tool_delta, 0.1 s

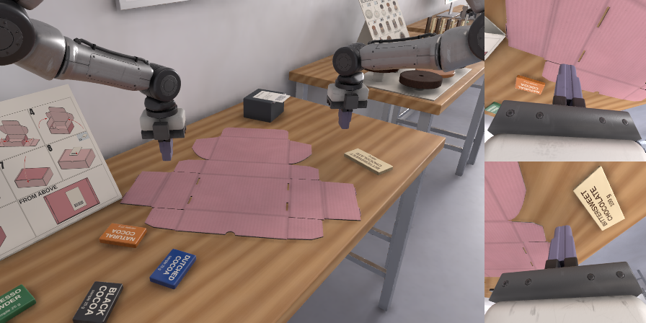R 273 430 965, 0 100 0, 100 0 3, 0. L -183 430 800, 0 100 0, 100 0 3, 0. Base. Camera 1351, -1 49 87, 100 1 0

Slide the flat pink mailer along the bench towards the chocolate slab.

R500501500500500500500 L500501500500500500501 B495516462
